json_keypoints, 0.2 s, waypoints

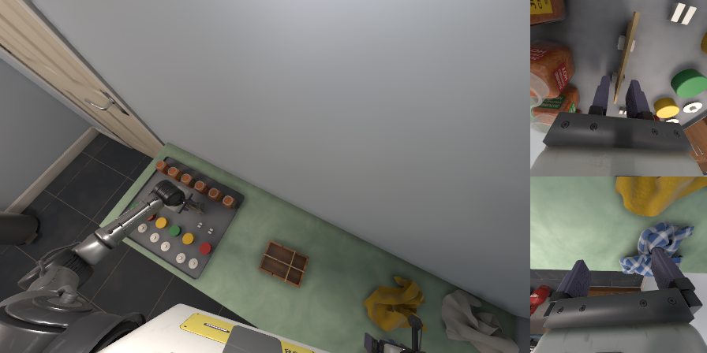R 50 -400 171, 0 0 -100, 0 -100 0, 94. L 312 402 47, 0 0 -100, -98 22 0, 28. Base. Head 15 69. Camera 214 15 883, 35 9 -93, 26 -97 0
{"right": {"points": [49.8, -399.7, 290.7, 50.2, -342.5, 170.7, 50.2, -456.5, 170.6]}, "left": {"points": [312.7, 402.1, 167.2, 289.1, 406.9, 47.3, 335.8, 396.5, 47.2]}, "base": [0.0, 0.0, 0.000], "head": [0.262, 1.199]}

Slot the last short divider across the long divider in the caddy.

{"right": {"points": [50.2, -400.0, 290.1, 50.3, -343.0, 170.1, 50.2, -457.0, 170.1]}, "left": {"points": [312.6, 402.3, 157.2, 302.7, 404.0, 37.2, 322.2, 399.4, 37.2]}, "base": [0.2, 0.1, 0.000], "head": [0.277, 1.198]}
